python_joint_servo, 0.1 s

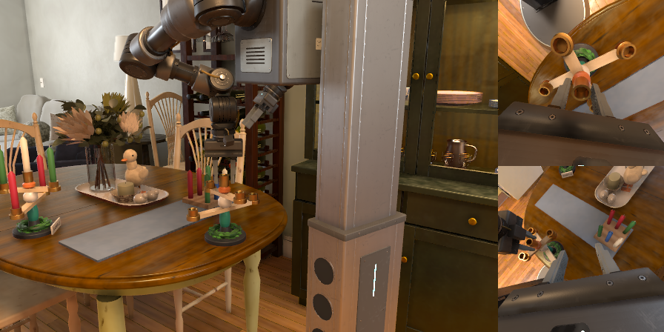R joints 63 40 -79 127 -53 -29 -88, 443 -78 327, 27 58 -76, 91 -42 0, 53. L joints 74 9 -118 121 -71 -29 166, 307 101 188, 0 -1 -100, 58 82 0, 38. Torso joints 906. Base. Camera -740 749 525, 79 -56 -23, -58 -82 0
right.servo_j([1.094, 0.699, -1.383, 2.212, -0.929, -0.510, -1.544])
right.gripper.move(0.053)
left.servo_j([1.295, 0.156, -2.060, 2.111, -1.237, -0.507, 2.894])
left.gripper.move(0.038)
torso.move(0.906)
base.move(0.000, 0.000, 0.000)

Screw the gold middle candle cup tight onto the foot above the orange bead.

right.servo_j([1.093, 0.701, -1.383, 2.212, -0.928, -0.510, -1.545])
left.servo_j([1.295, 0.154, -2.060, 2.110, -1.238, -0.506, 2.888])
left.gripper.move(0.018)
